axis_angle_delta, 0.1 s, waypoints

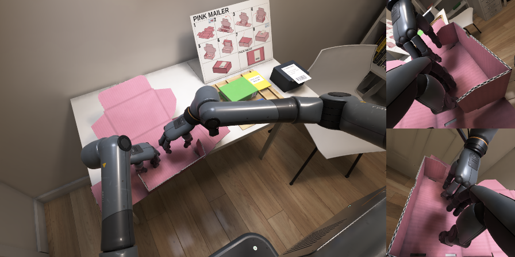R 545 86 840, 0 2 -100, 25 97 2, 45, tips 17 16 124, 26 78 125, 6 78 124, -13 40 67. L 540 203 804, 1 -2 -100, -17 99 -2, 20, tips 17 -29 124, 25 -65 125, 6 -65 125, -14 -66 121. Base. Camera 167 225 1501, 52 -28 -81, -48 -88 0

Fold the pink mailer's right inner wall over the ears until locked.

right position: 0.0 0.0 -5.1; rotation: 0.66 -0.56 0.50 0.6; gripper: 4.5; index: 0.1 0.0 0.0; middle: 0.0 -0.1 0.0; ring: 0.0 0.1 0.0
left position: 0.0 0.0 0.0; rotation: 0.70 0.69 -0.18 0.1; gripper: 2.0; thumb: 0.0 0.0 0.0; index: 0.0 0.0 0.0; middle: 0.0 0.0 -0.1; ring: 0.0 0.0 0.0
base: 0.0 0.0 0.0
